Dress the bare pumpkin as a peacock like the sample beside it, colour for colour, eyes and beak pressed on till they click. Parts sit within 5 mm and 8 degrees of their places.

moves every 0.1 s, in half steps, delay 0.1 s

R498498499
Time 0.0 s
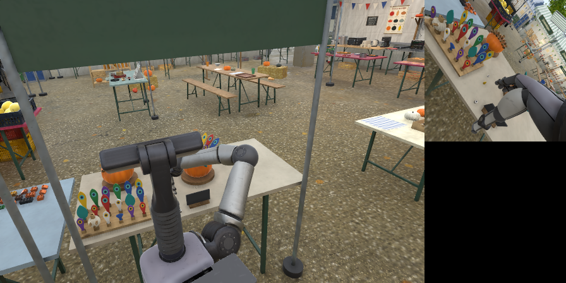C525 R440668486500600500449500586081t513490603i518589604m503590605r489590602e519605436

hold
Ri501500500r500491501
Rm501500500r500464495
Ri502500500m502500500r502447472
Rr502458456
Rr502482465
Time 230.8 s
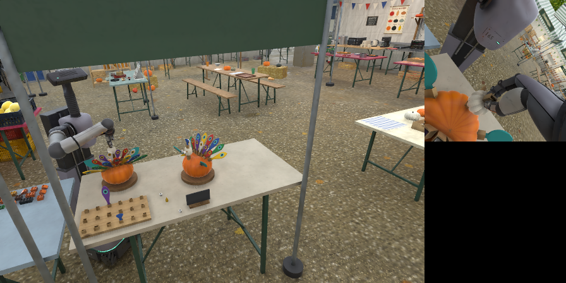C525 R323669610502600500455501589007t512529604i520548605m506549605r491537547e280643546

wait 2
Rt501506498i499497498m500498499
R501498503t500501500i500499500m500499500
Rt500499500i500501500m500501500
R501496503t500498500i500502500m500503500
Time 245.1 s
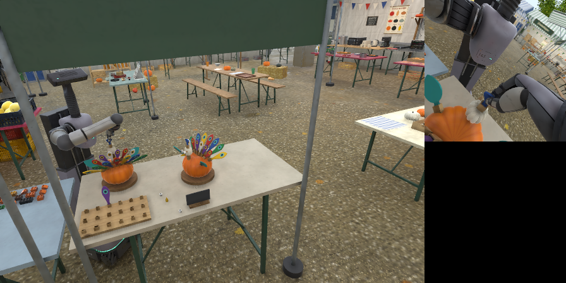C525 R323660609474596491449494586000t515534604i517546605m504544604r491536547e291635554

R501498503t499500500i498500500m501500500
Rt499499500i497502500m501502500
R499496502t499499499i499503500m500503500
Rt499498499i498504500m500504500
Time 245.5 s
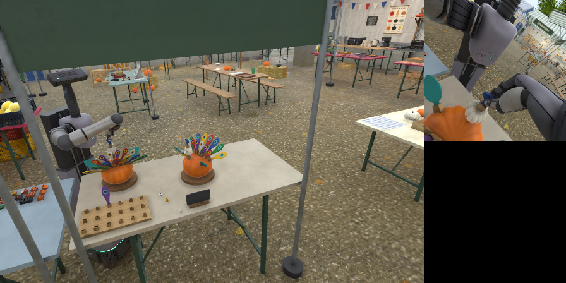C525 R324659609474596491449494586003t514532605i515548606m505547604r491536547e291635554

R499496502t499492499i499508500m500508500r500499502
R500496504t499487500i501511500m500511501r500499504
R500494504t499490501i503508500r500499504
R500490504r500499505
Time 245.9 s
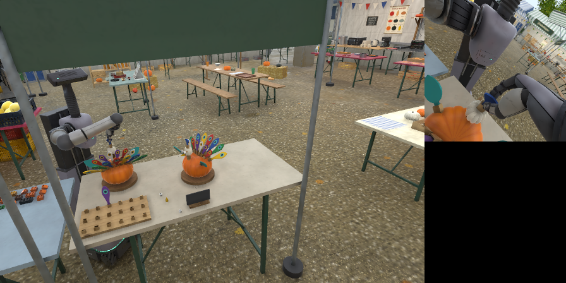C525 R324659609474596491449494586024t513521604i516558606m505557605r491535551e291635554

R499480502t500498500i503501500m500502500r500499504
R500462500499502502500r500499503
R504438498496506502500i502500500r500500502e505478510
R510428495492516505500
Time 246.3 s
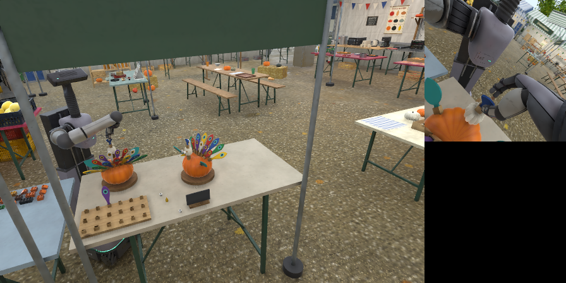C525 R324653609473596491450494586027t513519604i519559606m505559605r491534555e291632555

R517436492489528507500
R526454486482540510500
R533474478478552512500
R539486472474560514500
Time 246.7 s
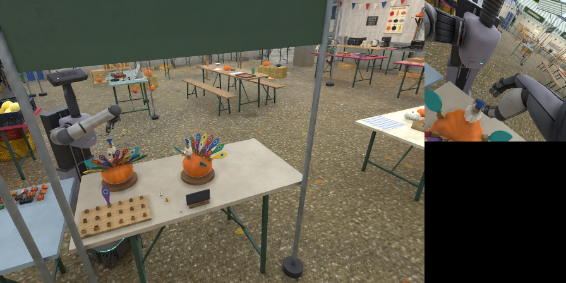C525 R327645607468594489466499594028t513519604i520559606m505559605r491534555e291628556

R542494467473566513500
R542498463471568512500
R541502457471570512500e488488497
R539504449472570511500
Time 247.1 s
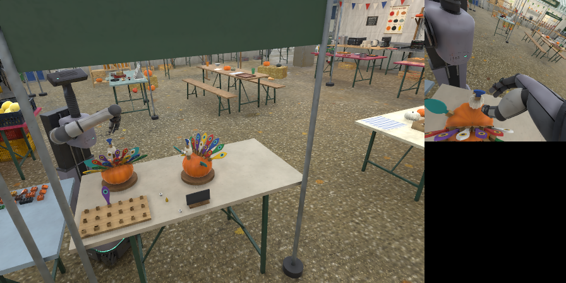C525 R335643599454588490509516598028t513519604i520559606m505559605r491534555e289623557

R538506444472570511500
R538510436473570509500
R537514431472570506500
R535518423472570503500
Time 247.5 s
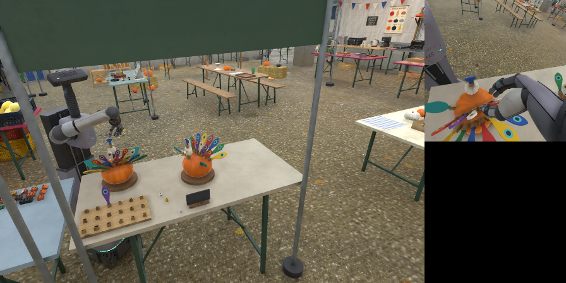C525 R341645589446584497547533582028t513519604i520559606m505559605r491534555e286621556

R531520413473570502500e479500484
R527522406473570502500e475500484
R524526399474572500500e471502482
R519528391473572497500e470500481
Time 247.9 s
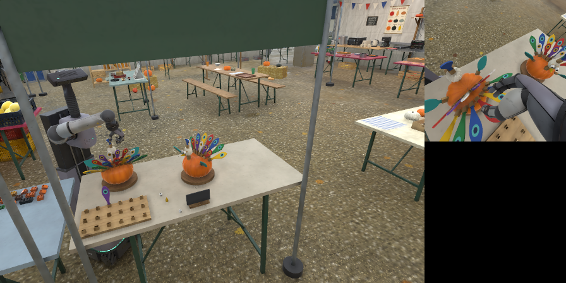C525 R346649573445583508575545549028t513519604i520559606m505559605r491534555e282621553

R514530384473570495500
R510532376472570492500
R504534370471570489500
R497532366474570486500
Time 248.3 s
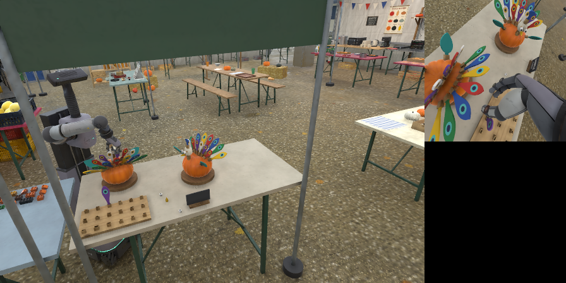C525 R349654554452587515588546511028t513519604i520559606m505559605r491534555e278621550

R489530360473568483500e452514475
R481530358473568483500e452518475
R475528356472566480500e451518476
R469526355472564480500e452518479
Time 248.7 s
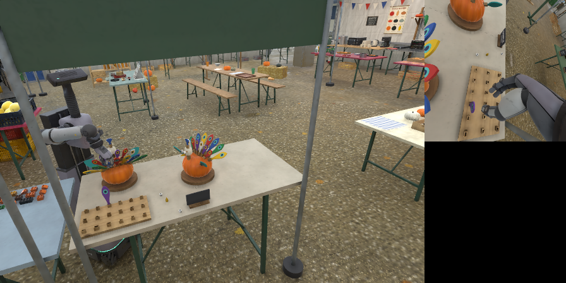C525 R347661526470594518586534462028t513519604i520559606m505559605r491534555e268624545

R463522356472562477500e452518482
R459520358472560477500e456520484
R457522362473558476500
R459526377476550478500
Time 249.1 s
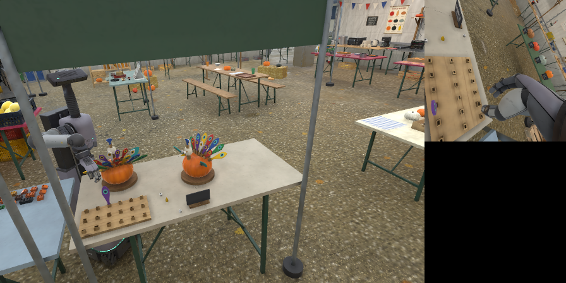C525 R342665504486598511571518432028t513519604i520559606m505559605r491534555e262626543

R465534398478542482500
R477538428484530488500
R486538458491518492500
R493528481495508497500
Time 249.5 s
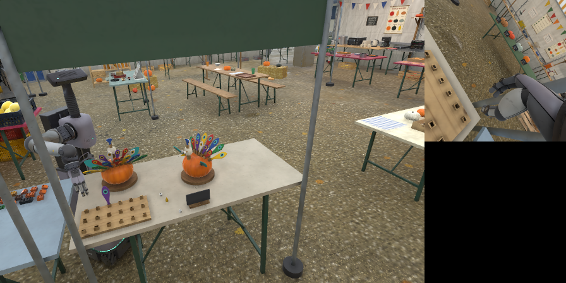C525 R336672485499600501553502415028t513519604i520559606m505559605r491534555e258630541

R496514495497504498500
hold
hold
R501498503
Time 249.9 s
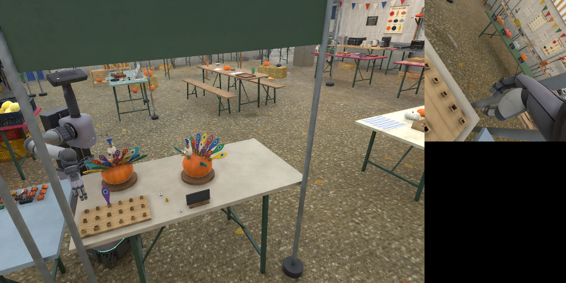C525 R336674484500600500552500414028t513519604i520559606m505559605r491534555e257631541

hold
B500503500
B501509498
B503519496
B505530494
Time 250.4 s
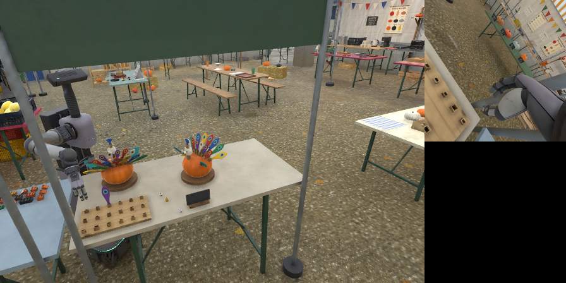C525 R336675485500600500551500414028t513519604i520559606m505559605r491534555e258631542

B506540492
B508548490
B509555489
B510561488
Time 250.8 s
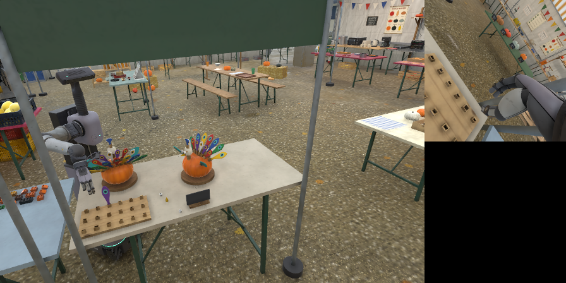C525 R342674499500600500549500413028t513519604i520559606m505559605r491534555e267631560

B510565487
B511567486
B511567486
B511567486
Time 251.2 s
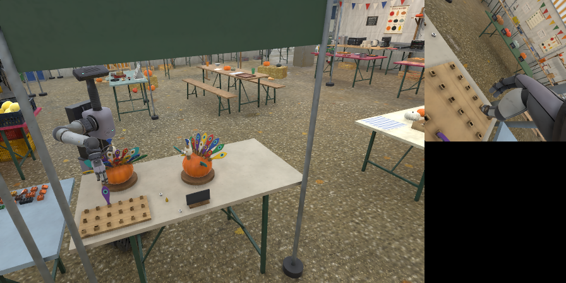C525 R352674519500600500546500411028t513519604i520559606m505559605r491534555e279631584

B510565487
B509561488
B509555489
B508548490
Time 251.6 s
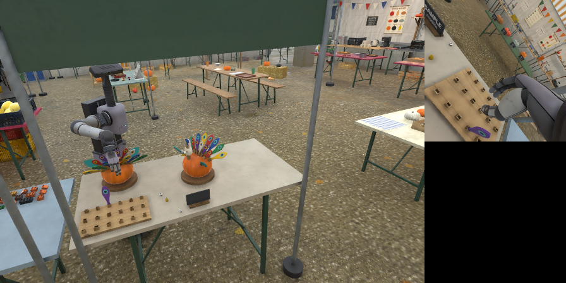C525 R361674536500600500543500410028t513519604i520559606m505559605r491534555e289631600

B507540491
B505530493
B503521496
B501511498
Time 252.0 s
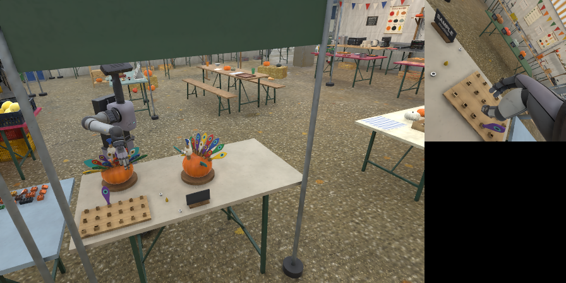C525 R369674549499600500540500408028t513519604i520559606m505559605r491534555e298631616

B503504499
B509502498
B519505496
B529509494
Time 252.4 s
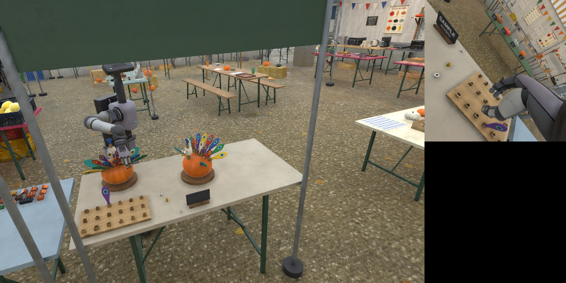C525 R370674549500600500540500408028t513519604i520559606m505559605r491534555e302631615

B538512493
B545515491
B551517489
B557518488
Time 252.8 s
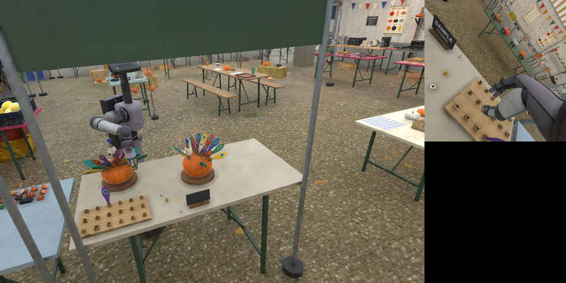C525 R382674545500600500538500407028t513519604i520559606m505559605r491534555e313631612

B562519487
B565520487
B566521486
B566521486
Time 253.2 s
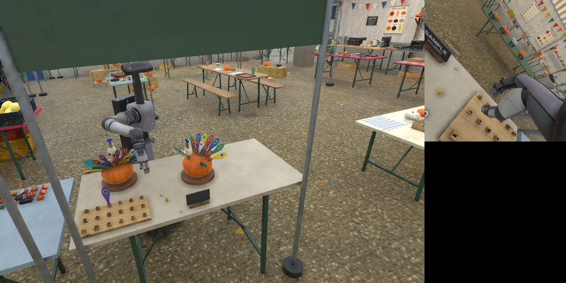C525 R401674535500600500534500406028t513519604i520559606m505559605r491534555e335631605

B564521487
B562520488
B558518488
B553516489
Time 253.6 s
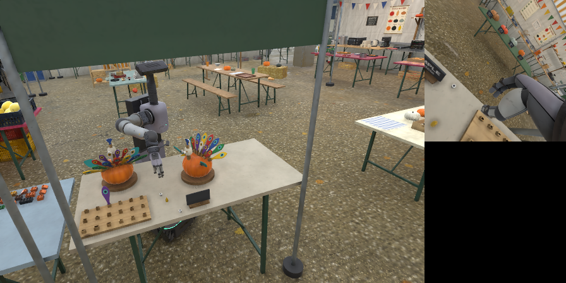C525 R422674523500600500530500405028t513519604i520559606m505559605r491534555e358631597

B546514490
B539512492
B530510494
B521507495
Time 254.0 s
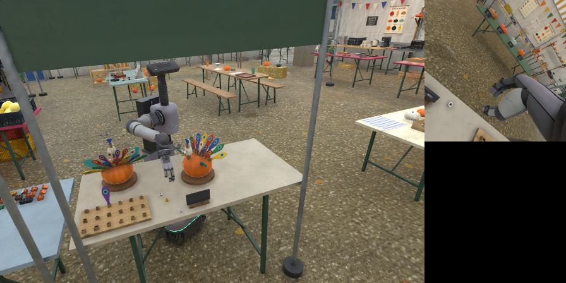C525 R436674514499600500528500404028t513519604i520559606m505559605r491534555e375631589

B511504497
hold
hold
hold
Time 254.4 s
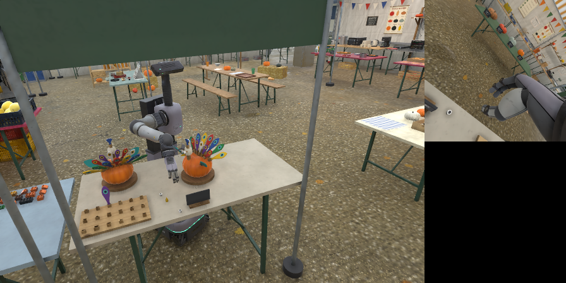C525 R440674512500600500527500404028t513519604i520559606m505559605r491534555e380631588

hold
hold
hold
hold
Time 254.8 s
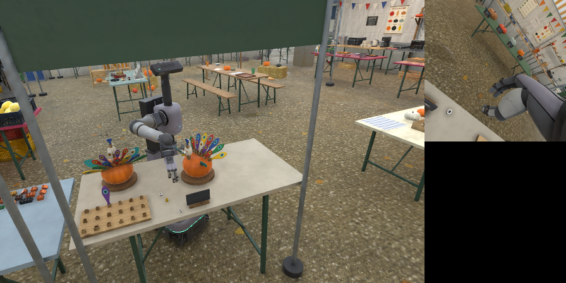C525 R440674512500600500527500404028t513519604i520559606m505559605r491534555e380631588

R500510504
R503524507
R505552508
R506576509
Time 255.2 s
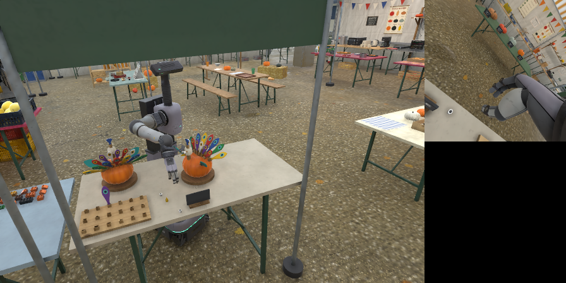C525 R440677512500600500527500404028t513519604i520559606m505559605r491534555e380631588

R506606509
R506628509500498500500
R505640508e515548491
R503642507
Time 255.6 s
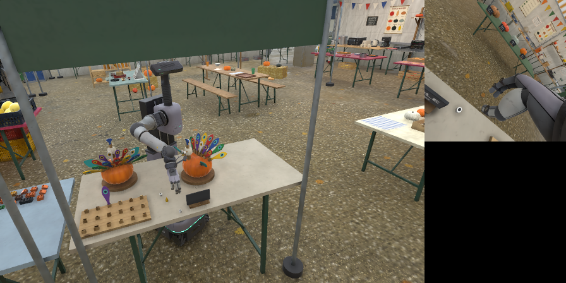C525 R442699514499600500527500404028t513519604i520559606m505559605r491534555e381637586

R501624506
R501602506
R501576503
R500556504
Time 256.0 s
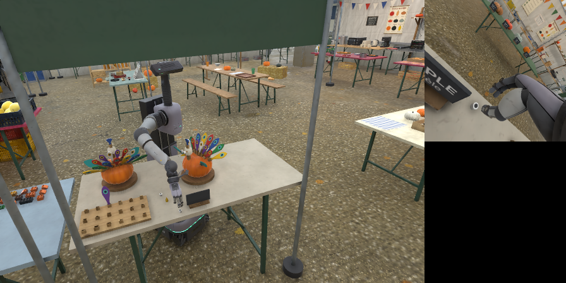C525 R442719514499600500527501404028t513519604i520559606m505559605r491534555e386644585

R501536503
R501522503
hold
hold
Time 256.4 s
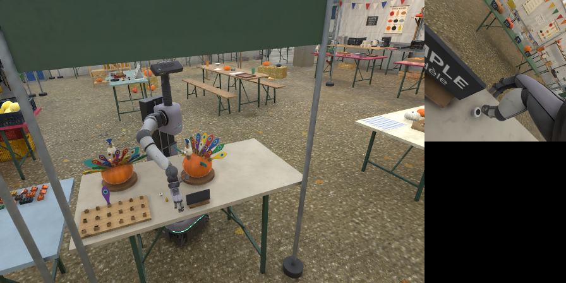C525 R442724514500600500527500404028t513519604i520559606m505559605r491534555e388647585

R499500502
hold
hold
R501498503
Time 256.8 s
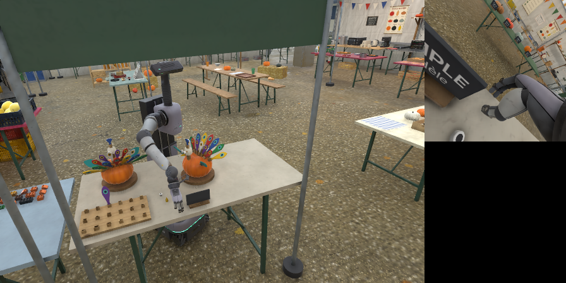C525 R442724514500600500527500404028t513519604i520559606m505559605r491534555e388647585

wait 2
R498498515
R495496530
R490496550
R488496564
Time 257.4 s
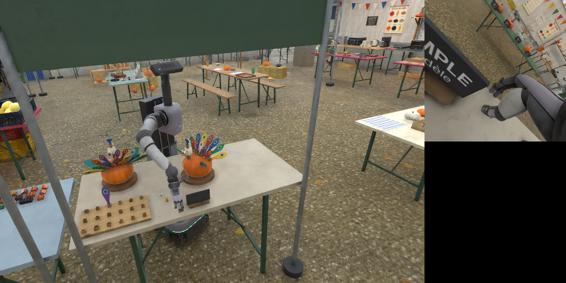C525 R441724517499600500527500404028t513519604i520559606m505559605r491534555e385645585

R486496567499500497500
R489496559e448498507
R492496547
R495498535
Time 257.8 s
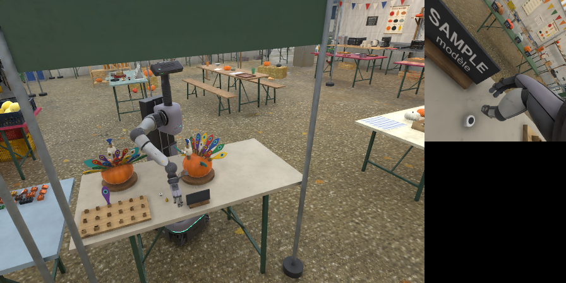C525 R439724526500600500527500404028t513519604i520559606m505559605r491534555e378644586

R497498524
R497500517
hold
hold
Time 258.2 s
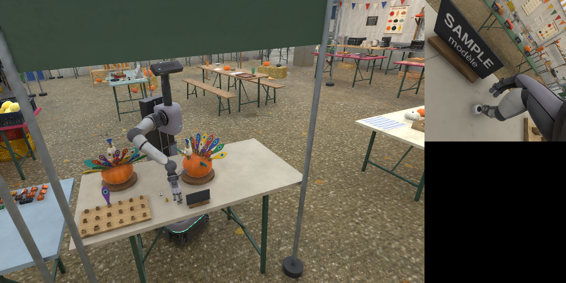C525 R438724531501600500527500404028t513519604i520559606m505559605r491534555e374644587

R501498503
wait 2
R499496513
R498496522499500502500
R496498526
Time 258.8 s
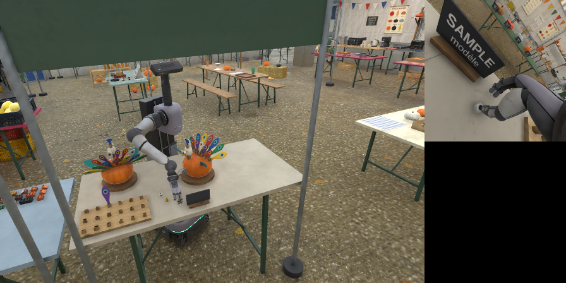C525 R438724532501600500527500404028t513519604i520559606m505559605r491534555e373644587

R497498524
R498498518
R499498513
hold
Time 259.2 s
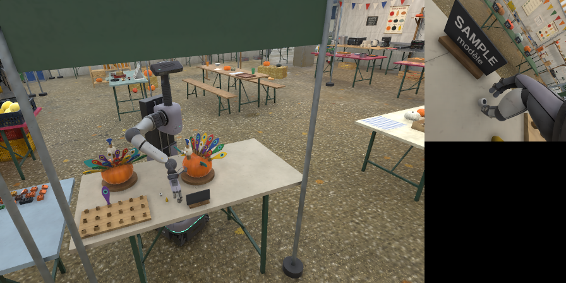C525 R438724536500600500527500404028t513519604i520559606m505559605r491534555e371644587

hold
R501498503
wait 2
R501508503502500501500
R502520501
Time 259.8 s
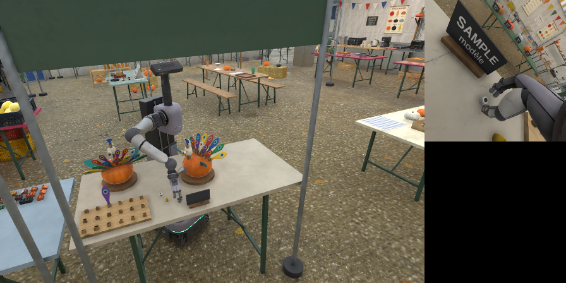C525 R438724536500600500527500404028t513519604i520559606m505559605r491534555e371644587

R500528500
R500526500
R499516502500498500500
hold
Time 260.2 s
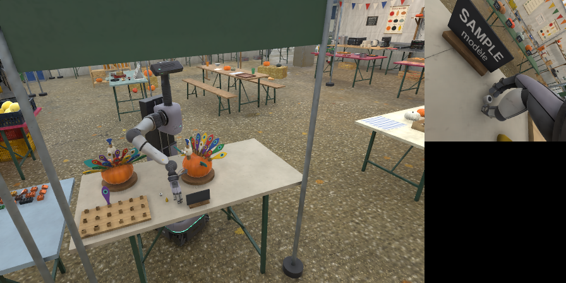C525 R438728536499600501528501404028t513519604i520559606m505559605r491534555e373645587

hold
hold
hold
R502498501t500504500i500495500m500496500
Rt500505500i500494500m500495500
